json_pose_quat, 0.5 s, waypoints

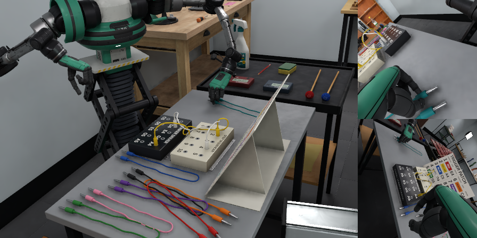R 366 -296 1045, 16 -7 -98, 37 93 0, 8, tips 15 30 124, 16 63 125, 6 44 74, -10 40 66, -21 39 60. L 357 302 815, -5 -2 -100, -21 98 0, 1, tips 15 -36 124, 16 -59 125, 7 -44 71, -10 -41 62, -21 -39 56. Base. Camera 1606 -675 1550, -76 47 -46, 55 83 -7
{"right": {"position": [0.366, -0.296, 1.045], "rotation": [0.087, 0.189, 0.978, -0.019], "gripper": 0.008, "thumb": [0.015, 0.030, 0.124], "index": [0.016, 0.063, 0.125], "middle": [0.006, 0.044, 0.074], "ring": [-0.010, 0.040, 0.066], "little": [-0.021, 0.039, 0.060]}, "left": {"position": [0.357, 0.302, 0.815], "rotation": [0.025, 0.106, -0.994, 0.005], "gripper": 0.001, "thumb": [0.015, -0.036, 0.124], "index": [0.016, -0.059, 0.125], "middle": [0.007, -0.044, 0.071], "ring": [-0.010, -0.041, 0.062], "little": [-0.021, -0.039, 0.056]}, "base": [0.000, 0.000, 0.000]}

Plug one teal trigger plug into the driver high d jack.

{"right": {"position": [0.366, -0.295, 1.045], "rotation": [0.086, 0.188, 0.978, -0.019], "thumb": [0.015, 0.031, 0.124], "middle": [0.005, 0.044, 0.074]}, "left": {"position": [0.358, 0.304, 0.812], "rotation": [0.076, 0.106, -0.991, 0.009], "thumb": [0.016, -0.050, 0.119], "index": [0.018, -0.044, 0.120], "middle": [0.007, -0.044, 0.065], "ring": [-0.010, -0.042, 0.057], "little": [-0.021, -0.040, 0.052]}}
